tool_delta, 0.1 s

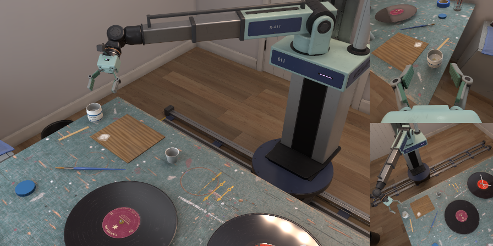R -331 794 1207, -19 50 -85, -98 0 22, 82. Camera 879, -2 62 78, 100 3 0

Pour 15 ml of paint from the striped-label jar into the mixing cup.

R491511505500500500500
